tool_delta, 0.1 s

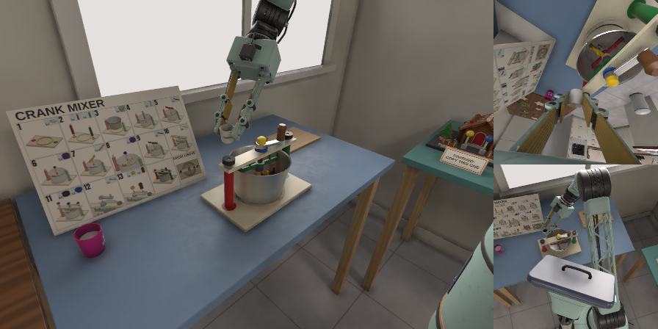R -37 276 650, -31 73 -61, 91 3 -42, 35. Base. Camera 488, 2 51 86, 100 -3 0

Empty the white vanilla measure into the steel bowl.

R533511473493502496495 B500500500
